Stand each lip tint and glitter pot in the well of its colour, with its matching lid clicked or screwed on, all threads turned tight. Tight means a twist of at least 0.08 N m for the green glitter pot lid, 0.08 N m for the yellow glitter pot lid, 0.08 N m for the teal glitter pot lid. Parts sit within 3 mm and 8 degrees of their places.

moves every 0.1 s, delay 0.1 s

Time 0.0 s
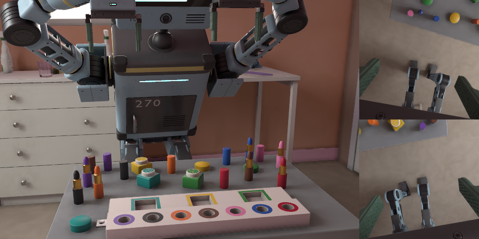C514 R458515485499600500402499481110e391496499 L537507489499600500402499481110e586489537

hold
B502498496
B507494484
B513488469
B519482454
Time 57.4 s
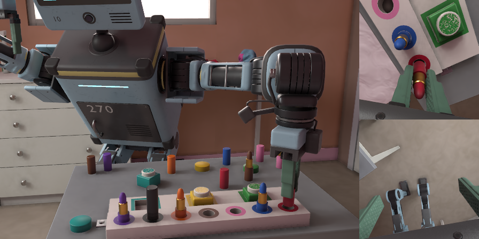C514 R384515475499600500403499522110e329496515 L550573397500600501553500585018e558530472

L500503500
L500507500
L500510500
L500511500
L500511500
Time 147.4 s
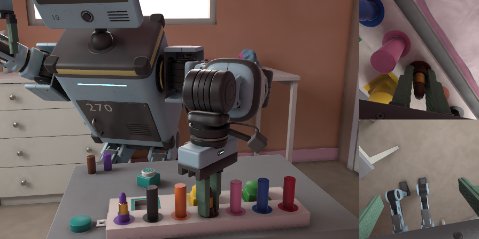C514 R382515476499600500403499525110e328495518 L513580391500600500435500424018e543535462

hold
hold
hold
L500497500
L500492500
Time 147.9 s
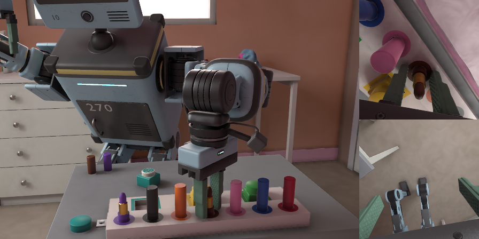C514 R382515476499600500403499525110e328495518 L513580392500600500435500424032e543535462

L500482500
L500470500
L494466508500499500500
L485471522500498500500
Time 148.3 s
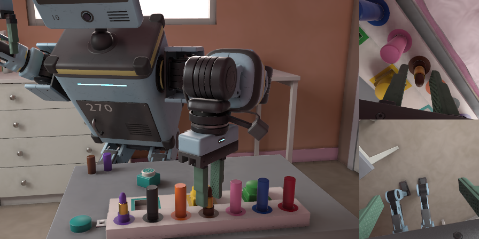C514 R382515476499600500403499525110e328495518 L512570392500600500435500424032e543530462

L478481533500498500500
L474492539500497500500
L472501542501497500520
L471506543501497500500
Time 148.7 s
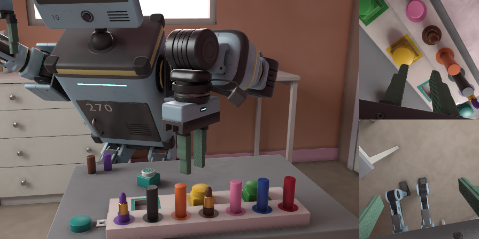C514 R382515476499600500403499525110e328495518 L503563406500600500438500422032e549530465

L471509542501496501500e510503506
L471512541501496501500
L471516541501497500500
L473519539500497500500
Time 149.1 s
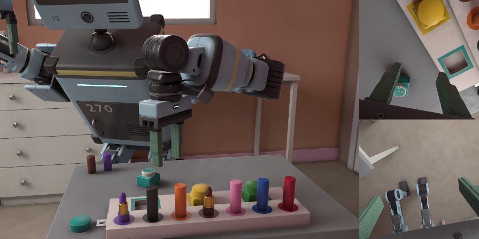C514 R382515476499600500403499525110e328495518 L490567423500600500442500419052e551532467

L478520532
L486518521501498501500
L492514511
L497507504
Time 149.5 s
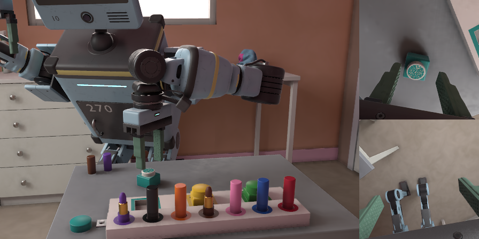C514 R382515476499600500403499525110e328495518 L482575435500600500444500417052e551535466

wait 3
L500500500
hold
hold
L500507500
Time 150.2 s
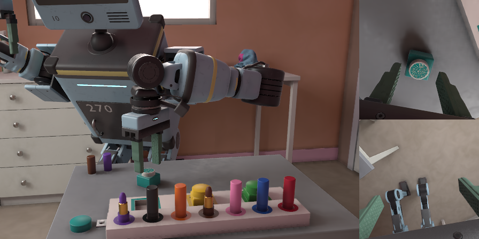C514 R382515476499600500403499525110e328495518 L482576435499600500444500417052e551535466

L500514500
L500516500
L500513500
L500508500
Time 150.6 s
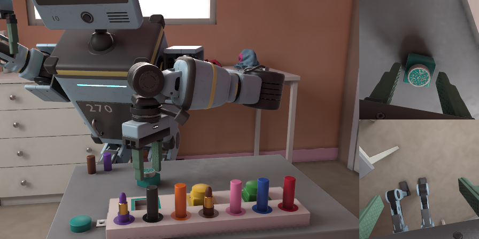C514 R382515476499600500403499525110e328495518 L481582436500600500444500417052e552538467

hold
hold
L500500500499500500460
L500500500499500500460
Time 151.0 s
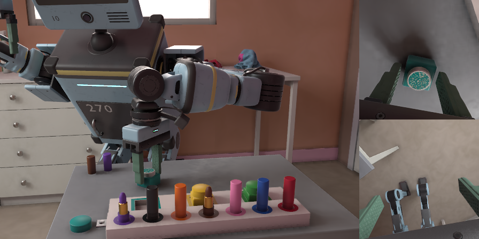C514 R382515476499600500403499525110e328495518 L482583435499600500444500417049e552538467

L500500500500500500460
L500500500500500500490
L500500500500500499490
L500500500500500500490
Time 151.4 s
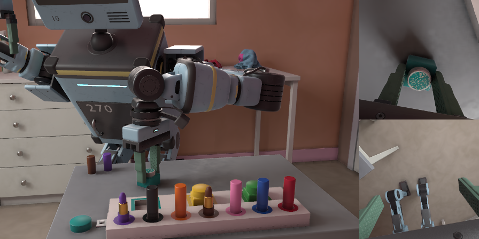C514 R382515476499600500403499525110e328495518 L482583435500600500445500417039e552538467

hold
hold
hold
hold
L500493497500502499500
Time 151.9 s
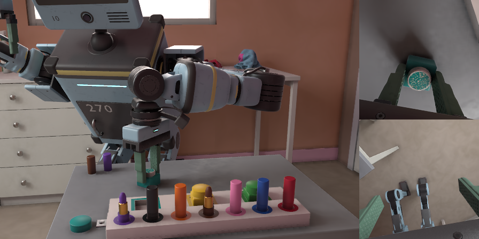C514 R382515476499600500403499525110e328495518 L482583435500600500445499417039e552538467

L500486491499506499500
L500482477498516500500e492489495
L501483464497526500500
L501486455496532501500
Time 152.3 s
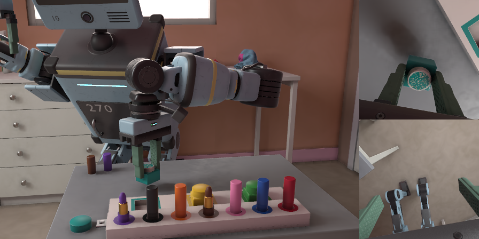C514 R382515476499600500403499525110e328495518 L482576426500600497427498431039e549535465

L501491452495535501500
L501495452495535501500
L500500457495531502500
L500506469497522502500
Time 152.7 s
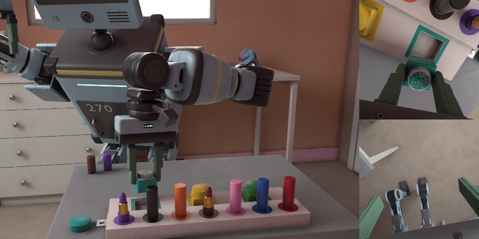C514 R382515476499600500403499525110e328495518 L482574407495600493404493474039e542534461

L500509483498513501500
L500507493
hold
hold
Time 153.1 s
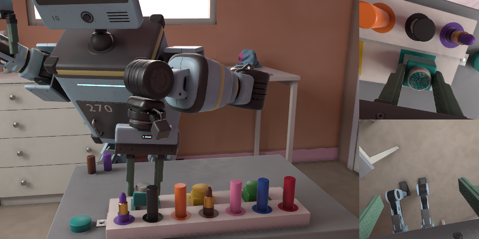C514 R382515476499600500403499525110e328495518 L482576402493599492401492486039e541535460

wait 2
L502502502
L503504504
L503505505
L503505505
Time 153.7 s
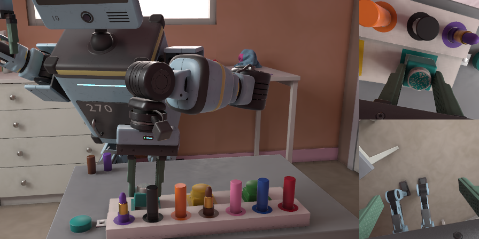C514 R382515476499600500403499525110e328495518 L483577403493599491401492485039e542536461

L502506502502500498500
L500507500505500496500
L499508499507500495500
L499507499507500495500
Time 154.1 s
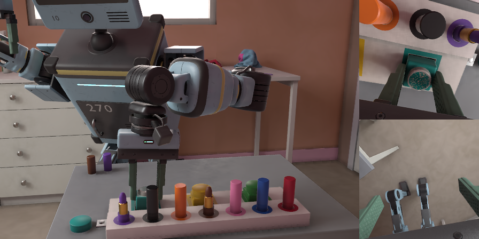C514 R382515476499600500403499525110e328495518 L483580404496600495401496485039e539537459

hold
hold
hold
L500500499500500500513
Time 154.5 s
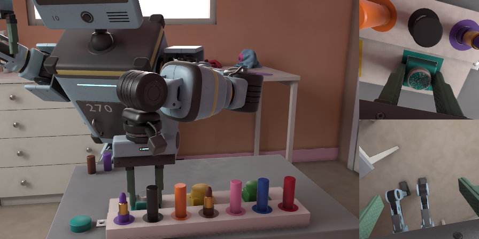C514 R382515476499600500403499525110e328495518 L483581403500600500401500485039e537537459

hold
hold
hold
L499496501
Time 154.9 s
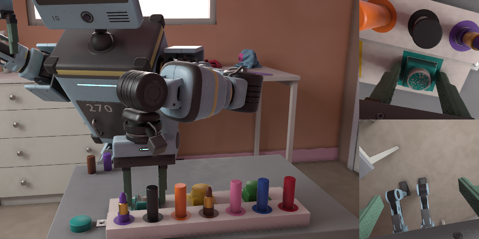C514 R382515476499600500403499525110e328495518 L483581403500600500401500485052e536537458

L499490502500499500500
L494485511500493500500
L486482526500483500500e506490503
L480483539500476500500
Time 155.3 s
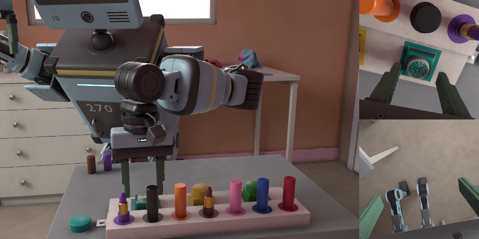C514 R382515476499600500403499525110e328495518 L480576409500600500404500474052e537534459

L476486546500471500500
L474491548500469500480
L474493548501469500500
L474495550501468500500
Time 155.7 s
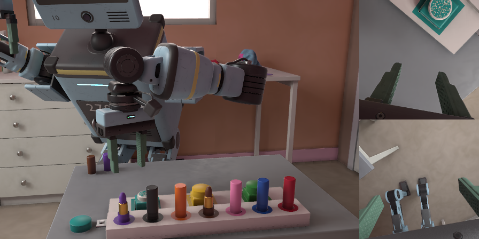C514 R382515476499600500403499525110e328495518 L471571426500600499420500440043e539532460

L474497550500468500500
L474499550500468500500e489493496
L474502549501468501500
L477506542501473501500
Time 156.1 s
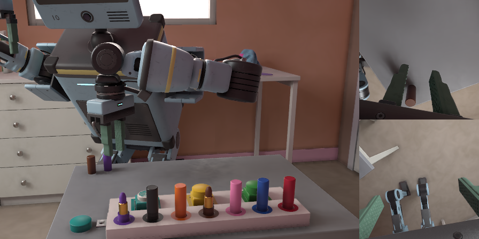C514 R382515476499600500403499525110e328495518 L458570450500600499461499408032e534530458

L484511529501481500500
L491510516501489500500
L497505506500495500500
hold
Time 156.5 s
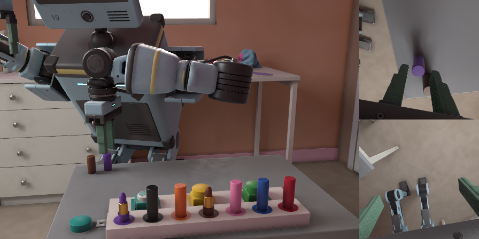C514 R382515476499600500403499525110e328495518 L454574458500600500480500402032e530531456

L500500500
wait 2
L500510500
L500520500
L500523500
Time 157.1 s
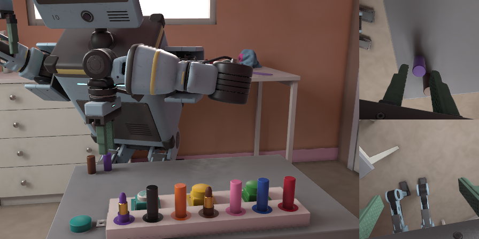C514 R382515476499600500403499525110e327495518 L453577458500600500480500402032e530534456

L500518499
L500511500
hold
hold
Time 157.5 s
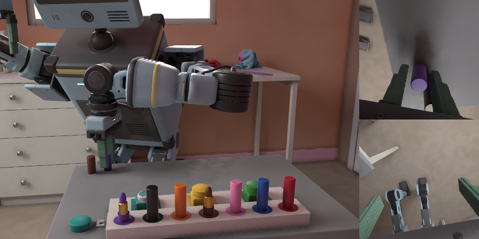C514 R382515476499600500403499525110e328495518 L453583458500600500480500402032e530536456

L500500500500500500468
hold
hold
hold
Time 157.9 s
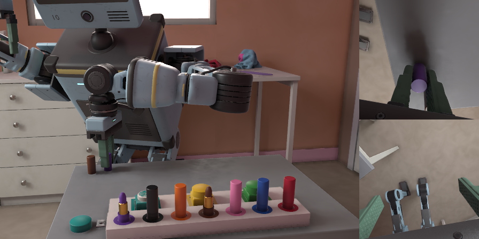C514 R382515476499600500403499525110e328495518 L453583458500600500480500402019e530536456

hold
hold
L501490496
L503480489
L507474474
